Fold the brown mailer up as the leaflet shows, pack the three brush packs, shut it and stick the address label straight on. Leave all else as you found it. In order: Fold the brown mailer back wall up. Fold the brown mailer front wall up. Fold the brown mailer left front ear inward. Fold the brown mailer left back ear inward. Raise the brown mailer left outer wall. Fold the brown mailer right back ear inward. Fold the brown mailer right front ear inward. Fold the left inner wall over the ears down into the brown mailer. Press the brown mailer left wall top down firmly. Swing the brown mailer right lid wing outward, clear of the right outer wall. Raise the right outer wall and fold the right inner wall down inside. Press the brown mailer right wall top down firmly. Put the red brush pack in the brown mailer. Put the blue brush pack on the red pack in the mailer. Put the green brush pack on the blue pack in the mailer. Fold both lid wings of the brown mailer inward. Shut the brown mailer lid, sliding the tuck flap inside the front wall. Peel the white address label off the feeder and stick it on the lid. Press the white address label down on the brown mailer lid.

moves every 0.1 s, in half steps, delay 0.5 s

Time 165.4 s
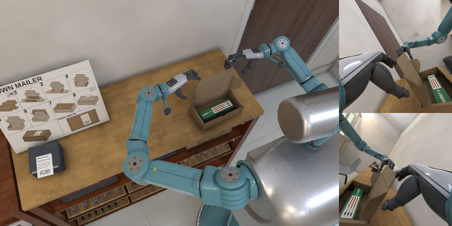C560 R579746447442574467423437494085t515497624i521597625m504597625e668746415 L534745424561575528450563440085t515503624i521403625m504404625e485726328

R497500486497506503500 L511502496499494496500t501499501
R497500486498504505500 L511502496500496496500
R498504484500500506500 L515502494503498497500t501498501
R502504478505494509500 L514502492506500498500t501497501
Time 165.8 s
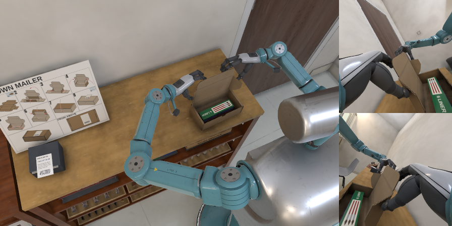C560 R577746443440573467423436500085t515496624i521597625m504597625e670748413 L539746424561573529454563438086t515504624i521403625m504404625e485727327

R508508471509490514500t502502501 L516504485510506498500
R512510465515484516500 L519508476517512500500t502496501
R516514464517480517500t502503501 L520510469522516502500
R516516464519478516500 L519514467523518504500e509526484
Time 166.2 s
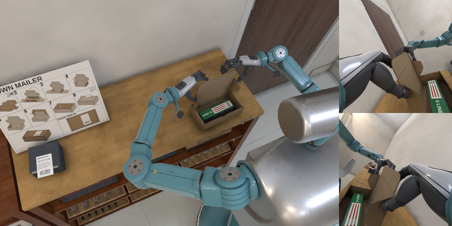C560 R576746440437571468425434503086t514496624i521597625m504597625e672751410 L541746423562571532459565436087t514505624i521403625m504404625e485728325

R517520466518478514500t501503500 L519516467523520504500t502497500e508522488
R516522468520478512500 L519518467524522506500
R515524471519478510500t501503500 L518520469522522507500t501497500
R513526472519476510500 L515524473521522509500t501497500
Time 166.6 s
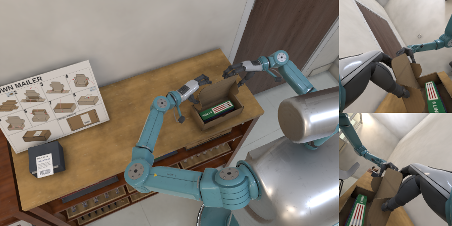C560 R578748434433567468431428491086t515495624i521597625m504597625e673754407 L544747419564569534455570444086t515504625i521403625m504404625e486731323

R513530473519478510500 L513526473519522510500
R512530476519480510500i500498501 L514526475519520510500
R512530480518478508500 L513528478518520508500
R510530486516476509500i500497501 L509528479517520506500
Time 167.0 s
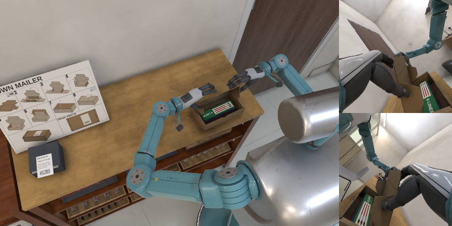C560 R582751427432565467442424470086t516497624i521598625m504597625e673757404 L548750412566566536445575464085t515503624i521403625m504404625e487736320

R510528492517474506500t499501500 L506530483515522507500t500499501
R509526495520472503500i501497500 L503530486516526509500
R507524495523472498500 L500528489515528511500t499500500
R502520495524478491500t498500501 L502524493511528517500e505490535
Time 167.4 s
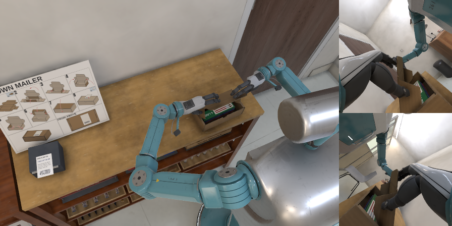C560 R585758421433565465455426449085t516498624i521598625m504597625e672758403 L551756406566566536434574486084t516502624i521403625m504404625e490740319

R499516492528482485500 L502520495509524522500e498482533
R497516493532486483500t498497500 L505516496506518528500t499501500
R497518493533488481500t498496499 L507518497504514533500t499504500
R497520493535490480500t497494499i502498501 L508518499503512535500
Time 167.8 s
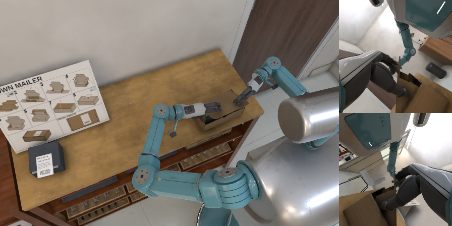C560 R587764420438569462469434432083t517498624i521597625m504597625e668756406 L552762402568566531429570507084t516502625i521403625m504404625e492743323

R497522493535492480500t497493498i503498501 L508520499505510535500t500508499
R497524493535492480500t497491498 L506522500505510536500t501510499
R496526495537492479500t498490498 L504524500504508537500t501512498
R495526498537494479500t499490498i502497501 L505524502503508535500t502513498
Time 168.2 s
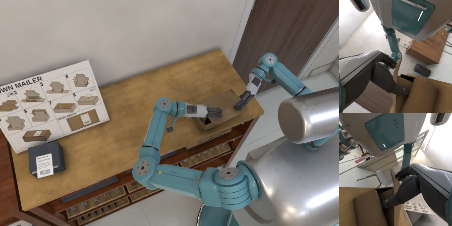C560 R587767418450582472471454416080t516502626i519597625m504597625e666752410 L553766401558578526418554521079t515497625i521403625m504404625e491738329

R495526498535496480500t501490498m501496501 L509518501505508535500t502507498
R496526500531498482500i499500500m501495501 L509518501505506535500
R496524500530502482500t503491498i498501499 L509516501505504535500t501500500e503476525
R494522500525506482500t505491499i498502499m500495501 L507516502504502533500t500498500
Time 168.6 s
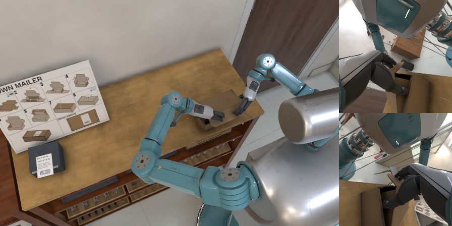C560 R587770417463592491473480406083t513501625i522597626m503600625e666750412 L553769400536590525409529529085t514503625i521403625m504403625e490733333

R493520498521508483500t507490499m500495501 L505514502503500529500t500497501
R493518498520508484500t509489500 L503514503502498527500t499495501
R492516497516508485500t512487500 L504512505500496523500t499493501
Rt513485500m499498500 L506510504502494521500t498491502m500502500
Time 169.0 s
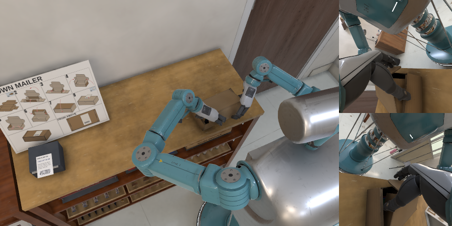C560 R587774417474596513475506404083t510499624i522595626m505599625e664748414 L554773400513595527406503533092t516510623i521403625m504403625e491729338

R498508501498500494500t514485499 L505510502501494515500t498491502
R503500501484494502500t517483499m499499500 Lt498490502
R505494502476494505500t518483498 L500500500498502494500t498489502
R507488506477498502500 L497492497496508478500t498488502
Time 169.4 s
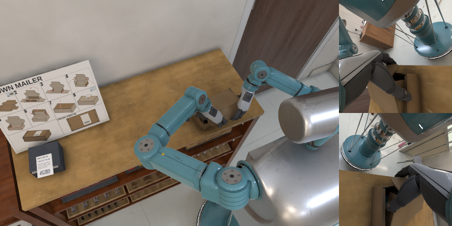C560 R587776417482595527471521407080t507502623i521597625m505596626e663747414 L554776401492595529407483532092t517510623i521403625m504402625e492726343

R507482506479504502500t515491497m498498500 L494486496493510471500t499488502
R503474503479510502500t505500500m500501500 L494482496493506471500
R503468501478518500500t493508502 L496478495493500475500m500499500
R499466503480528497500t489510502 L495472498490492478500t501496500
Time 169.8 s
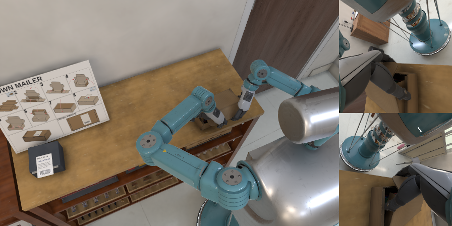C560 R587774417477596517476511404088t513494624i521597625m505597626e664747414 L554776401486595529407477530089t515507624i521403625m504403625e493725345

R495468504485536493500t491509502m500501500 L497468497488484481500t501502499
R491472505492546484500 L500468494487474482500t501506499
R490476508498554477500 L503470486484466487500t501507499
R488478509501556474500t499501500 L504476477483456496500e477482468
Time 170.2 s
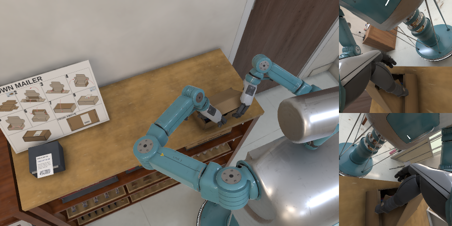C560 R588769417476597503469495405094t525487623i521597625m504596626e664746415 L554772400505597525406496534079t514497625i521403625m504404625e491727341

R486480509502558471500 L508482469484450502500
R486480509504558471500 L507486463483450506500t500501500
R486480509504558471500 L507486461481448507500
R487480511504558471500m500500499 L507486463481448507500
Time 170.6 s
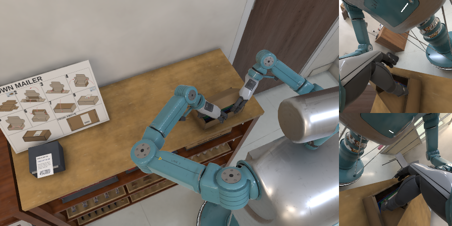C560 R587763418487599502440494421086t516496625i521597625m504597626e664745416 L554766398513598518402510516083t515501625i521403625m504403625e489726337

R487482511502558471500e468468517 L519486465483456506500
R487482511502558471500e473450523 L536486471489470504500
R488482513505556473500e477434528 L547496482494482502500
R486484514505556473500e473432525 L545514494
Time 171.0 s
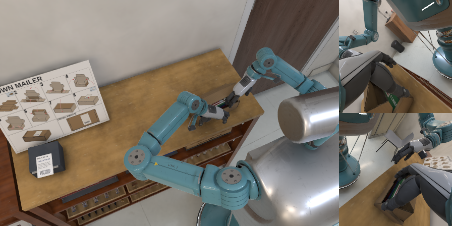C560 R585759420511599505413512453085t515497624i521597625m504597626e660741419 L555762390504600508403506478085t515503624i521403625m504403625e484722329

R479492517503550475500m500501501e464442518 L532522499
R465506522502538482500e453464505 L515514501
R451522527500524489500e447482495
R439536532500512496500e445480491
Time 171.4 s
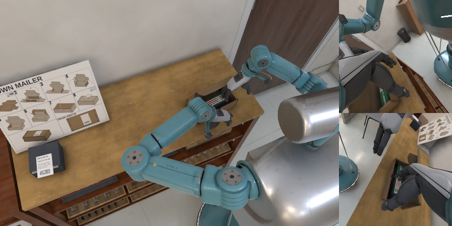C560 R583754423533594499406533493085t515497624i521597625m504597625e654730423 L562760384499600501411500454085t515503624i521403625m504403625e484720331

R439544532m500499500e449484490
R455546528
R472542521
R486536514
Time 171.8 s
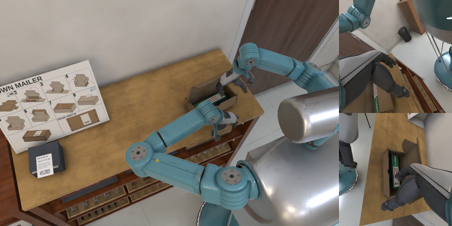C560 R578754426544589489413545519086t515497624i521597625m504598626e648722425 L566763384499600500411500454085t515503624i521403625m504403625e486722334

R494528507
R498524501
R501520497500500500500
hold
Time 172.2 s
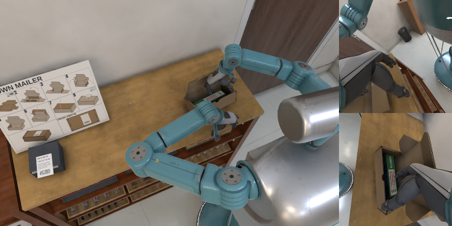C560 R567764433545588488414547522085t515497624i521597625m504597626e636720422 L566763384500600500411500454085t515503624i521403625m504403625e486722334

hold
hold
R507500491
R513496482
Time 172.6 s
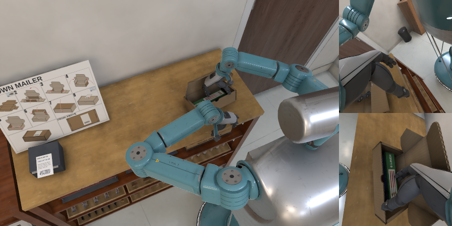C560 R566769433544589488414546522085t515497624i521597625m504597626e635723421 L566763384500600500411500454085t515503624i521403625m504403625e486722334

R513492478
R513490478 L494498500501500497500
R514488475 L467484502509498479500
R515486473 L436470505517494461500
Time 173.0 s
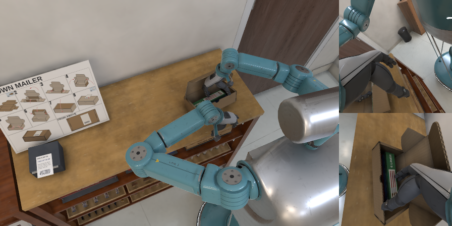C560 R566769433544589488414546522085t515497624i521597625m504597626e636723422 L566763384500600500411500454085t515503624i521403625m504403625e486722334

R516484468 L419462505523492453500
R516482468 L419462507525492452500
R519482471 L421464511525492452500
R522482468 L420466515523492453500
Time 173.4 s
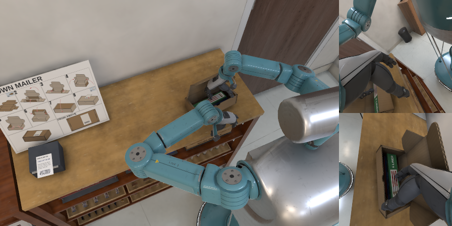C560 R569768429545589488414546522085t515497624i521597625m504597626e638724422 L565762384502600501411503454085t515503624i521403625m504403625e486722333

R525480465 L425468522521494460500
R531478464 L432472530519494465500
R537478462e529494508 L442476544513496473500
R540480463499498503500e537486512 L450480553510498481500
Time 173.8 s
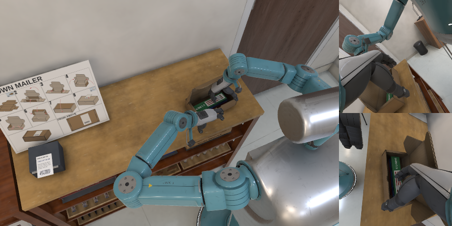C560 R572764422545589488414546522085t515497624i521597625m504597626e642724423 L550754386535592518421539453085t515503624i521403625m504403625e479720308

R542480471497496510500e549492511 L459484565505498490500e514544554
R542480482496492519500 L463486572e518542568
R541482495494486530500 L467488577e517526577
R540486508494480541500 L470488572500500500500e513508574
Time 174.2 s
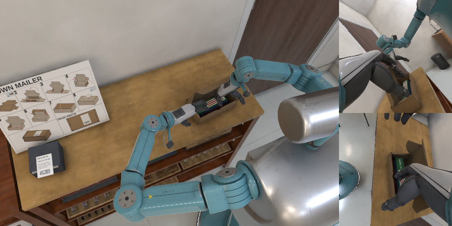C560 R580759413544589488414546522085t515497624i521597625m504597626e648724425 L534746393559574534439567458085t515503624i521403625m504403625e481723299

R539488519493478548500 L483494545
R538490526492476552500
R539492528491474555500
R537492531492474557500 L500500500
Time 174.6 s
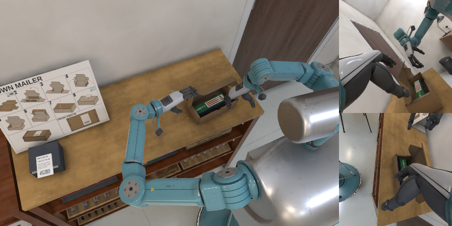C560 R588755409532594489407534516085t515497624i521597625m504597626e662725426 L525742408562570536443571459085t515503624i521403625m504403625e484731314

R538494533492474557500
R536494533491474555500
R534494534491476555500
R531494537493478554500
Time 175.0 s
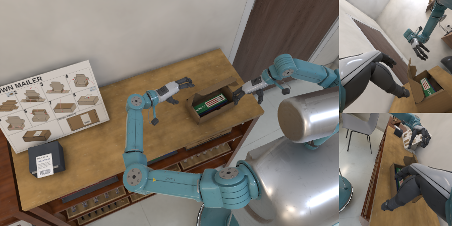C560 R595753414497599486400496497085t515497624i521597625m504597626e688730419 L523742414562570535443571459085t515503624i521403625m504403625e485731320

R520494542494480547500
R508492548493482539500
R494488556495486527500
R481486563497490520500
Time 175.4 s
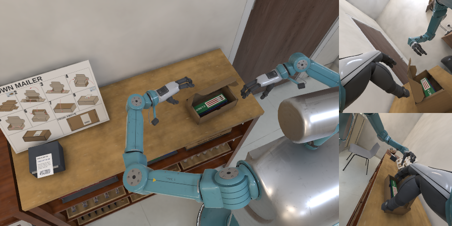C560 R601751420461589476412456480085t515497624i521597625m504597626e702735409 L523742414562570536443571459085t515503624i521403625m504403625e485731320

R467482570498494511500
R458480576
R453478580
R456480577
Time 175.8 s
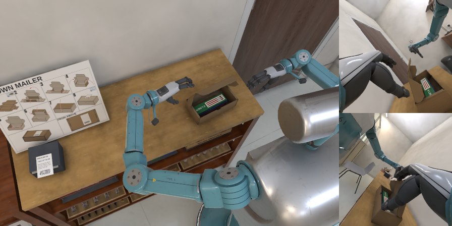C560 R603748431440573467432432473085t515497624i521597625m504597626e696743407 L523742414562570536443571459085t515503624i521403625m504403625e485731320

R471488547
R489494517502500499500
hold
hold
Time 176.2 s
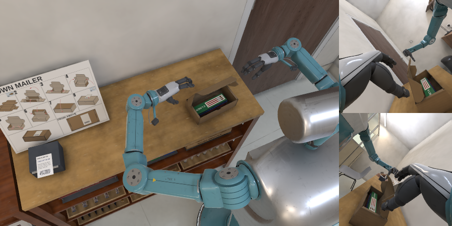C560 R595743447437569464437428472085t515497624i521597625m504597626e678740417 L523742414562570536443571459085t515503624i521403625m504403625e485731320

L519514465
L539528429
L550532419501498502500
L551530431503498507500e492486428
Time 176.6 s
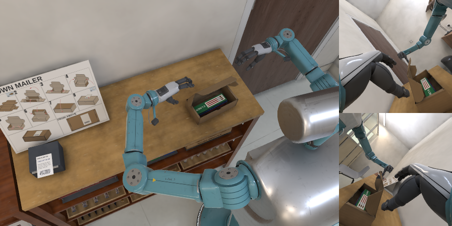C560 R591742453437569465437428471085t515497624i521597625m504597626e671736421 L523742414562570536443571459085t515503624i521403625m504403625e485731320

L555530453504498516500
L559530475504496526500
L563528504506492538500
L565524524510488548500e488466541
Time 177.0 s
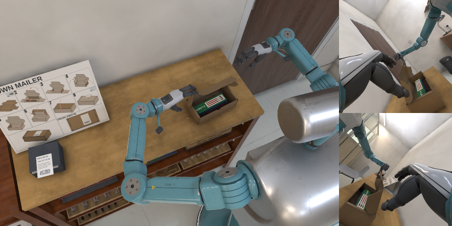C560 R591742453437569465437428471085t515497624i521597625m504597626e671736421 L530746402561570536443571459085t515503624i521403625m504403625e484732307

L557518532509490546500e488466558
L548512531509492540500e496478562
L544514530507492536500
L548516535509492540500e523532572
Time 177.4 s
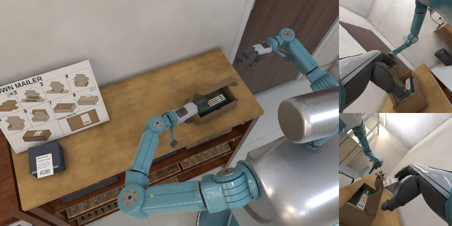C560 R591742453437569465437428471085t515497624i521597625m504597626e671736421 L542753397545580541432560458085t515503624i521403625m504403625e482728302

L555522543510488548500e544558592
L555524550510486550500
L546526553511486545500
L530534551510490537500
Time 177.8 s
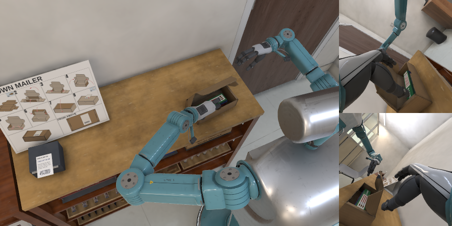C560 R591742453437569465437428471085t515497624i521597625m504597626e671736421 L552757404516586548419539457085t515503624i521403625m504403625e481724315

L512542547506494526500
L496546545504496516500
L483544541
L481542535
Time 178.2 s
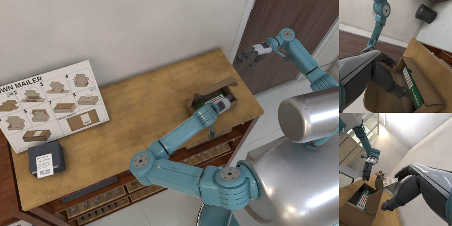C560 R591742453437569465437428471085t515497624i521597625m504597626e671736421 L562762414483583553414514451085t515503624i521403625m504403625e492735335

L485536527
L490528519
L492524512
L495518508
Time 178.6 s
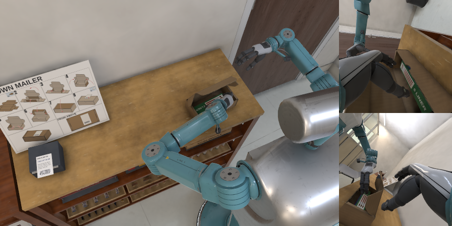C560 R591742453437569465437428471085t515497624i521597625m504597626e671736421 L562771424471578555414504449085t515503624i521403625m504403625e499739341

L502508506
L504506505
L506506504
L508506503t502498501i501500500
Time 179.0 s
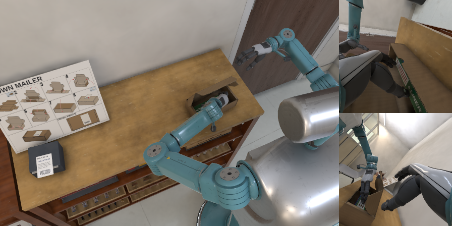C560 R591742453437569465437428471085t515497624i521597625m504597626e671736421 L559778428471578555414504449085t515503624i521403625m504403625e500741341

L508506505t503498501
L508506503t503497501i502500500
hold
Lt504496501
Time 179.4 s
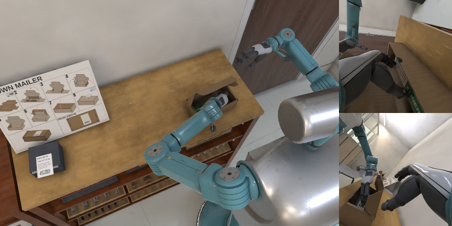C560 R591742453437569465437428471085t515497624i521597625m504597626e671736421 L560778429471578556414504449087t513505624i520403625m504403625e501741342

Li502499500
Lt504496500i502499500
L494504502501500502500t505496500
L479498508506500504500i503499500
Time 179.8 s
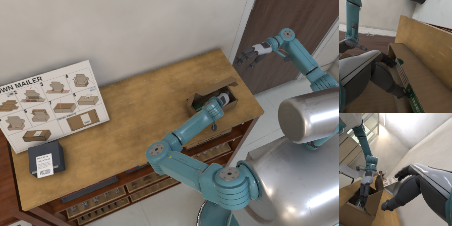C560 R591742453437569465437428471085t515497624i521597625m504597626e671736421 L561778430471578556414505449087t513505624i520404625m504403625e502742343

L466496513509500507500t504496501i502500500
L461500515508500505500i500501500
L467506515508500503500i498501500
L477514513t498502500
L490514506t497503499
L502508499
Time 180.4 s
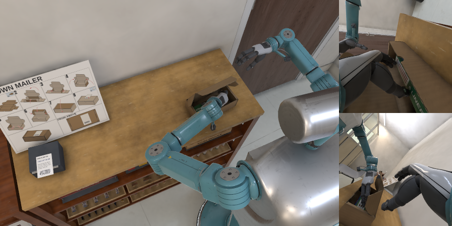C560 R591742453437569465437428471085t515497624i521597625m504597626e671736421 L558778432468575558414504449083t517501624i523402625m504403625e500741342

L510502494
L514498492499500498500
L515500494497500499500
L513500495497500499500
